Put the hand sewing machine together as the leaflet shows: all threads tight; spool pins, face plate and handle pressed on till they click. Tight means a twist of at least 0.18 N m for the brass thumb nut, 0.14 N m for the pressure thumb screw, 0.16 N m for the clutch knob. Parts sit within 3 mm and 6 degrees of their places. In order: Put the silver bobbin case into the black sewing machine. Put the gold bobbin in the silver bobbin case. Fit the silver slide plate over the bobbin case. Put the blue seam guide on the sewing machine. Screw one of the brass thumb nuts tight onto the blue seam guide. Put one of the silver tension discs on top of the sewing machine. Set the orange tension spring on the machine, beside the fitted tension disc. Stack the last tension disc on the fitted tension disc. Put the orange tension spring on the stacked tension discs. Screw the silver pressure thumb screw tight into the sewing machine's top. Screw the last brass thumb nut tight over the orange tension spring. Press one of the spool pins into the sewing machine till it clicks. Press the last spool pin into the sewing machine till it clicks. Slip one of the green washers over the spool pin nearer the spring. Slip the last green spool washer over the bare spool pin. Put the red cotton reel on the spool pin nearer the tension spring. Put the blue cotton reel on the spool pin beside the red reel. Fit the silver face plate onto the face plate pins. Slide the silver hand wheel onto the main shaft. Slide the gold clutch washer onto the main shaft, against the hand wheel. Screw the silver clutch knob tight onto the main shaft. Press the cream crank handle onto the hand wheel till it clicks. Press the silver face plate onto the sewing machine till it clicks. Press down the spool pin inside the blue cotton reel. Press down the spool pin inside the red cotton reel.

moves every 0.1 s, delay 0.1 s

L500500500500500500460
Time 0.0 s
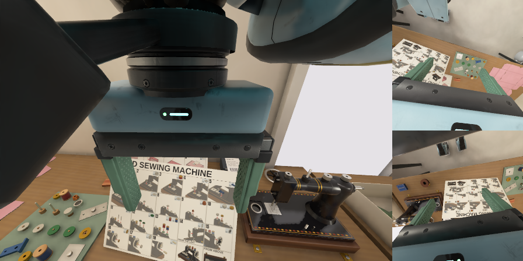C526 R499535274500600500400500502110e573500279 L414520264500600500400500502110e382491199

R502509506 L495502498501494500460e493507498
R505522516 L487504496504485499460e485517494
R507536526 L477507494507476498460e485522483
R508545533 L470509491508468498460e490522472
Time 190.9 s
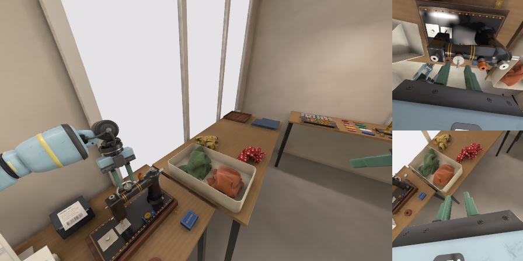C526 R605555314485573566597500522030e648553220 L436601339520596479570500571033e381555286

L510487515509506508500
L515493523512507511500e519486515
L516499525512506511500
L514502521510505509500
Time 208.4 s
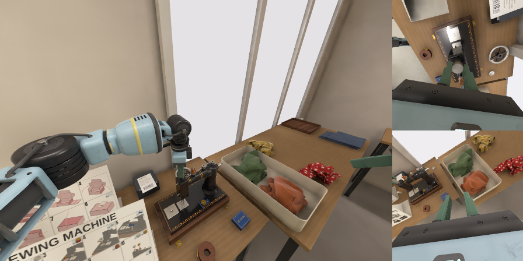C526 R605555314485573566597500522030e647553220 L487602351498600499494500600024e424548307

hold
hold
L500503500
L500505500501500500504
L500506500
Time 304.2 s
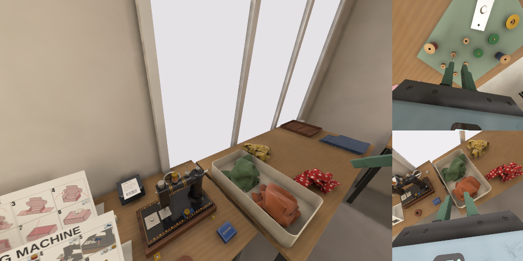C526 R605555314485573566597500522030e648553220 L295642214501600500588499452018e365567188

hold
hold
hold
hold
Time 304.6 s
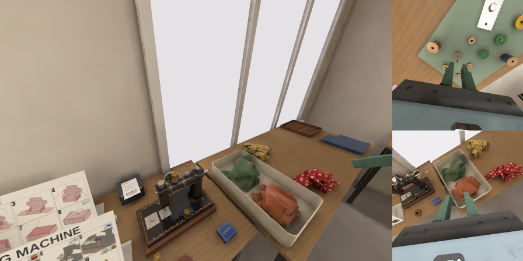C526 R605555314485573566597500522030e648553220 L294643215500600500588500453018e364567189

L499500501
L500500502
hold
hold
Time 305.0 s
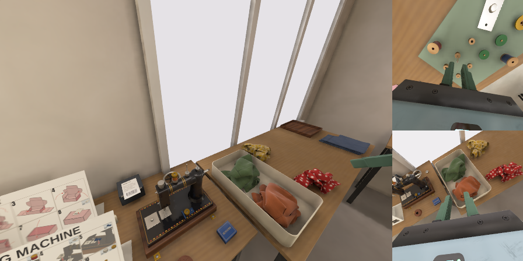C526 R605555314485573566597500522030e648553220 L294643215500600500588500453018e364567189

hold
L500511501500499500500
L500521502
L500523503
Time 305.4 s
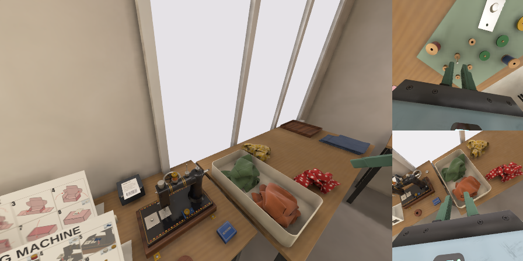C526 R605555314485573566597500522030e647553220 L294648215500600500589500454018e364569191

L500520502
L500513500
L500506500
L500502500
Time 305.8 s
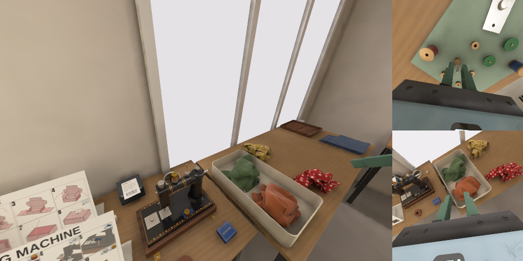C526 R605555314485573566597500522030e648553220 L294654216500600500589500454018e363572193

hold
L500500500500500500482
hold
hold
hold
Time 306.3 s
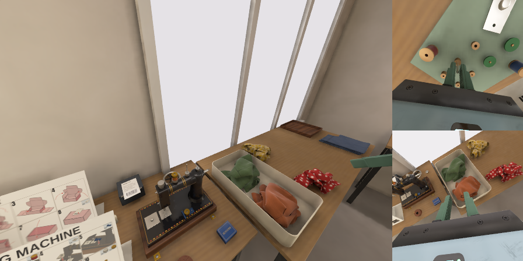C526 R605555314485573566597500522030e648553220 L294654216500600500589500454004e363572193

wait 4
L500500499
hold
hold
L500489499
L501479500e501491491
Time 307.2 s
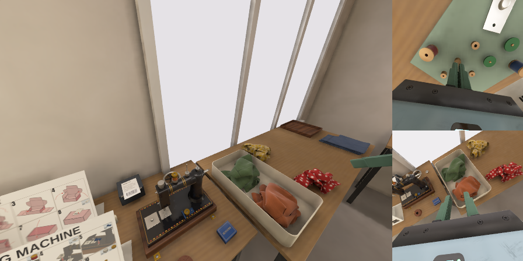C526 R605555314485573566597500522030e648553220 L294654216500600500589500454004e363572193

L504477501500501500500
L508476504500502500500
L516470509500503500500
L525464513500504499500e511481475
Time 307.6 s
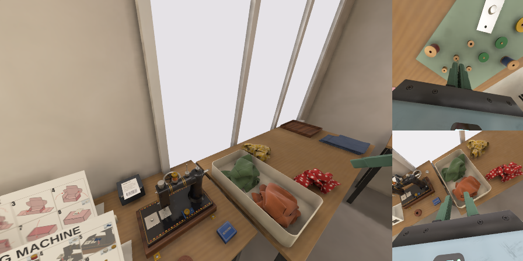C526 R605555314485573566597500522030e648553220 L296644216500600500588500452004e365567188

L533459517500505499500e513482474
L538456520500507499500e514481476
L542458521500507499500e513482480
L544460522500507499500e512484484
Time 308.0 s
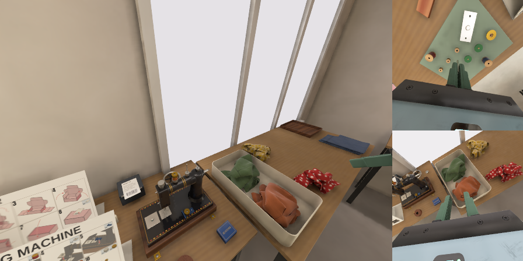C526 R605555314485573566597500522030e648553220 L310627224500600500584500445004e370558177

L545462524500508498500e510486488
L546464525500509498500e507489492
L547467525500509498500e505491495
L549469525500510498500e502492498
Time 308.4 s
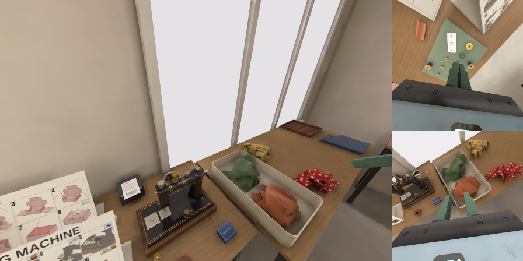C526 R605555314485573566597500522030e648553220 L332608234500600499575499434004e375550170

L550470526500511498500e498493502
L551472527500511498500e494495506
L552475528500512498500e490496512
L552477529500513498500e487497517
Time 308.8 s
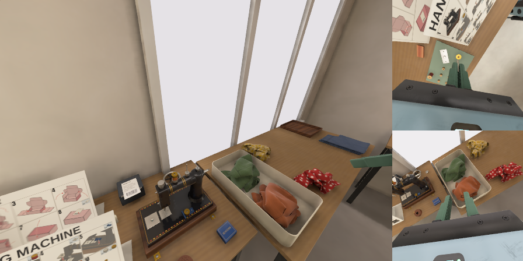C526 R605555314485573566597500522030e648553220 L354595245501600499564498423004e373548173

L552478530500514498500e484492523
L553480531501514498500e482484529
L554482531501514498500
L555484532500515498500
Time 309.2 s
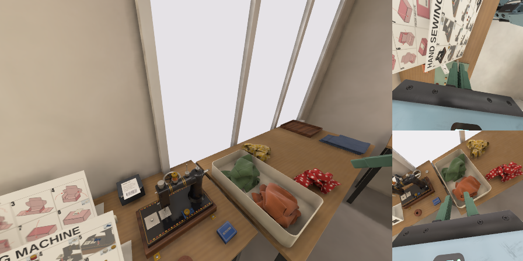C526 R605555314485573566597500522030e648553220 L377585258502600498546498411004e366543185

L554487532500516498500
L554489533501516498500
L553491532501515498500e481515581
L551492531500515499500e489519590
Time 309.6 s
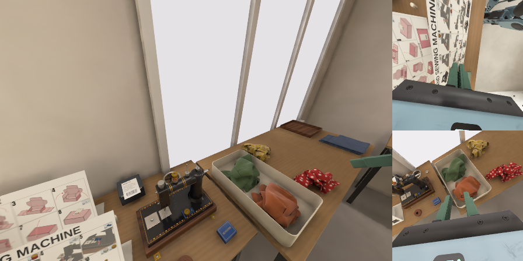C526 R605555314485573566598500522030e648553220 L401580271503600498524498403004e355546216

L550493532500515499500e501517594
L551496532501515499500e514514592
L552497533501515500500e523510587
L553498535501515500500e531500578
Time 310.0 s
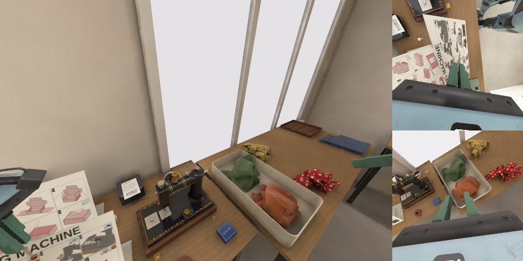C526 R605555314485573566598500522030e648553219 L423577284503600498501498400004e361552256

L553500536501515499500e535487564
L552502536501515500500e536479553
L551503537501515500500e539480547
L550503538501514500500e542484543
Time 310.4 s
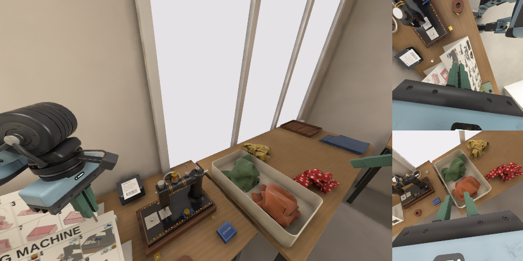C526 R605555314485573566598500522030e648553220 L446577300501600498479498402004e377545282

L549506540501513500500e544492539
L549507541502513499500e546498536
L547507542502512499500e547501531
L545510543501512500500e549503527
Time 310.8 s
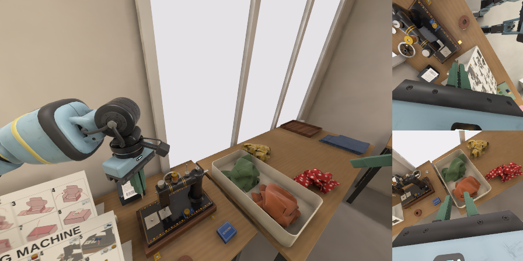C526 R605555314485573566598500522030e648553220 L468580317500600499460499409004e398543298

L545509545501511500500
L543511546501510500500
L541512548501510500500
L537512550501510500500
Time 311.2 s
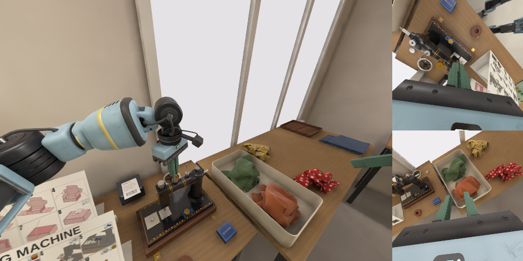C526 R605555314485573566598500522030e648553220 L486583334499600499447499415004e416544305

L530513547501509499500
L523513542502507499500
L517513538502506500500
L511515529501505500500
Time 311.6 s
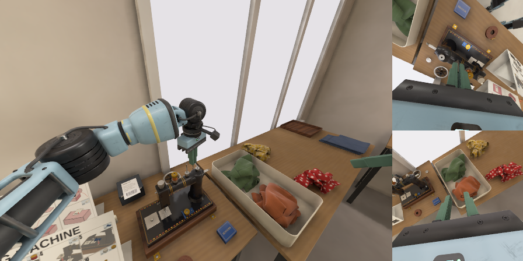C526 R605555314485573566598500522030e648553220 L502589355499600500436499424004e444545308

L505518520501504499500
L500514512
L499506505500501500500
hold
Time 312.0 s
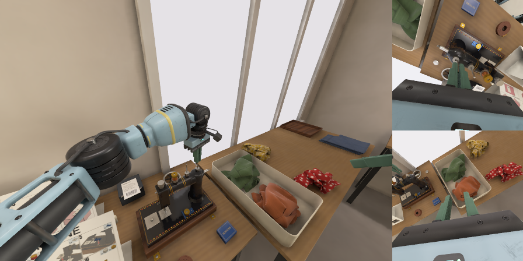C526 R605555314485573566597500522030e647553220 L504594362500600500432500427004e450547308

L500501500
hold
hold
hold
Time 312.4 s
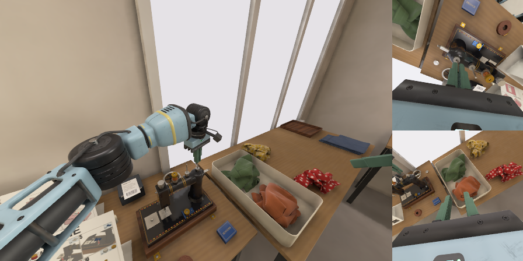C526 R605555314485573566597500522030e648553220 L504595363499600500432499427004e451547308

hold
L500501501
L500502502501500500500
hold
L500500501
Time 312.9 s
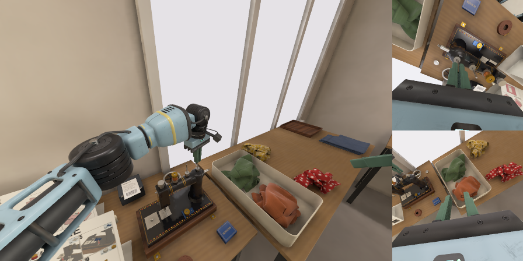C526 R605555314485573566597500522030e648553220 L504596363499600501432500427004e451548308

hold
hold
hold
L501501500499500499500
L501504500
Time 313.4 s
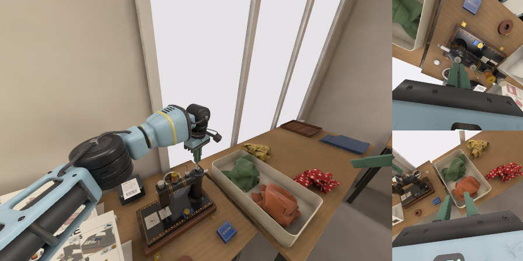C526 R605555314485573566597500522030e648553220 L504595364499600501432500427004e451548308

L500506500
L500505500
hold
hold
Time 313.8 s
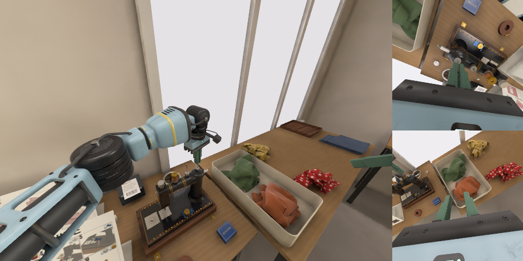C526 R605555314485573566597500522030e648553220 L504597364500600500432500427004e451549308

hold
L500505499
L500510499500500500500
L500513500
L500514500
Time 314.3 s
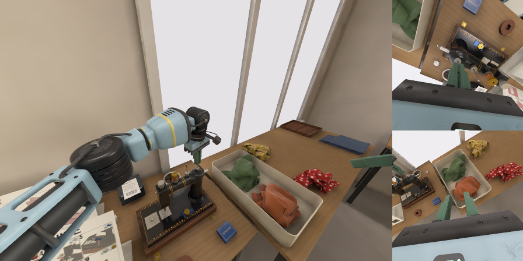C526 R605555314485573566597500522030e648553220 L504599364500600501432500427004e451550308

hold
L499510500
hold
hold
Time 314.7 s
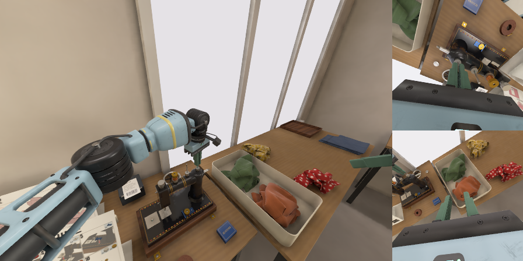C526 R605555314485573566597500522030e648553220 L504600364500600501432501427004e451550308

L499504500
L499499500
L499498500
hold
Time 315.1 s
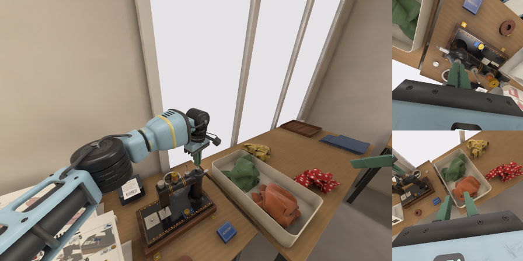C526 R605555314485573566597500522030e647553219 L504600363500600500432500427004e450550307

hold
hold
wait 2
L500498500500500501510
hold
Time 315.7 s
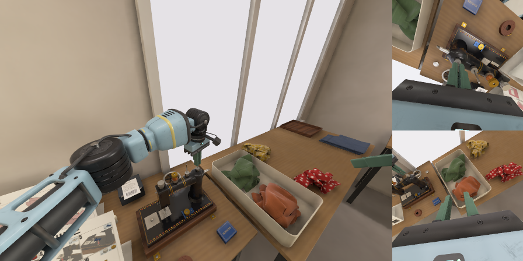C526 R605555314485573566597500522030e647553219 L504600363500600500432500427004e451550308

hold
hold
L500496500
L500485500
